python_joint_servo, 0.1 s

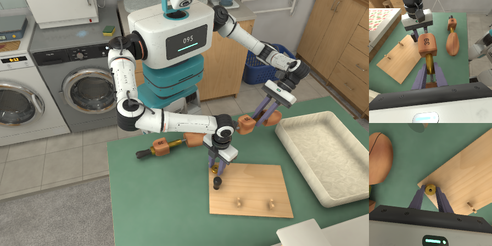R joints 83 27 -97 84 -95 80 -37, 508 -125 843, 0 0 -100, 100 9 0, 37. L joints 48 38 -36 94 -86 87 -52, 484 100 958, -3 -70 -71, -100 4 0, 24. Torso joints 369. Base. Camera 851 -545 1687, -54 41 -74, 60 80 0
right.servo_j([1.453, 0.468, -1.689, 1.463, -1.661, 1.390, -0.649])
right.gripper.move(0.037)
left.servo_j([0.835, 0.662, -0.635, 1.639, -1.505, 1.511, -0.904])
left.gripper.move(0.024)
torso.move(0.369)
base.move(0.000, 0.000, 0.000)

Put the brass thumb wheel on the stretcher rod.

right.servo_j([1.467, 0.473, -1.682, 1.473, -1.652, 1.405, -0.646])
right.gripper.move(0.000)
left.servo_j([0.836, 0.664, -0.633, 1.642, -1.503, 1.512, -0.903])
left.gripper.move(0.000)
